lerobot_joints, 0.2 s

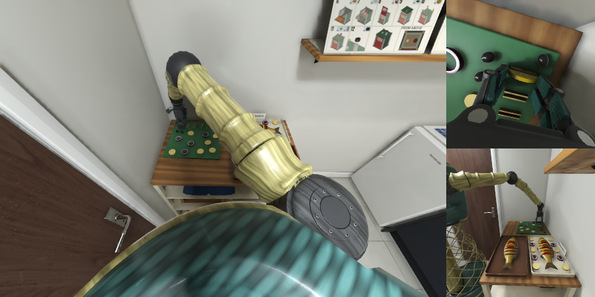R joints 102 7 -9 54 11 -47 -62, 954 -378 35, 1 0 -100, 72 -69 0, 58. Torso joints 827. Base. Head -40 51. Camera 109 -50 790, 49 -41 -77, -65 -76 0
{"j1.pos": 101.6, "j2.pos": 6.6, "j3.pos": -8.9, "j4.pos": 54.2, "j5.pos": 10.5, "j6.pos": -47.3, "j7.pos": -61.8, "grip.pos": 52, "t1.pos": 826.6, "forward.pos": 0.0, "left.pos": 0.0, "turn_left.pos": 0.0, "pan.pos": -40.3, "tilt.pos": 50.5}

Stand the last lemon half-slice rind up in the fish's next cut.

{"j1.pos": 101.6, "j2.pos": 6.6, "j3.pos": -8.9, "j4.pos": 54.2, "j5.pos": 10.5, "j6.pos": -47.3, "j7.pos": -61.7, "grip.pos": 48, "t1.pos": 826.5, "forward.pos": 0.1, "left.pos": 0.0, "turn_left.pos": 0.0, "pan.pos": -40.2, "tilt.pos": 50.5}
